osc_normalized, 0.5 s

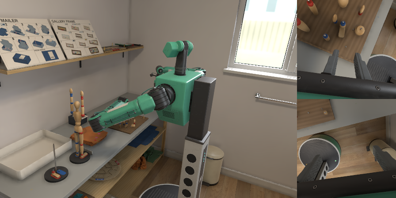R 420 -458 279, 0 0 -100, 0 -100 0, 110. L 506 -58 129, 15 -46 -88, -95 -32 0, 33. Base. Camera -449 1342 927, 44 -83 -34, -87 -49 6

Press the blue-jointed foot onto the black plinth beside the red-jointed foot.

[0.000, -0.002, -0.001, 0.000, 0.000, 0.000, -1.00, 0.157, -0.221, -0.125, -0.039, 0.003, 0.035, 0.40, 0.000, 0.000, 0.000]
